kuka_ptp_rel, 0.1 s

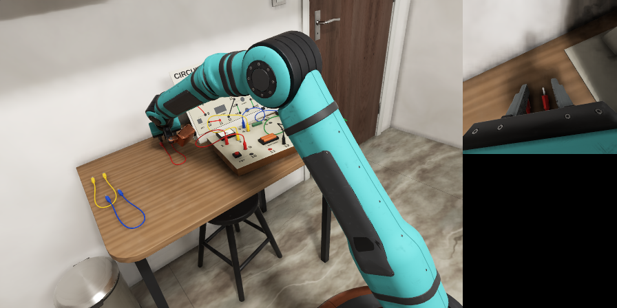R joints -35 28 86 -30 32 -135, 893 506 781, 63 12 -77, 19 -98 0, 46. Base. Camera -186 347 1298, 85 -7 -52, -17 -97 -15

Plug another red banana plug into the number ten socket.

PTP_REL {A1 -0.25, A2 -1.14, A3 1.26, A4 -0.31, A5 0.01, A6 0.49}
GRIP(29.6)
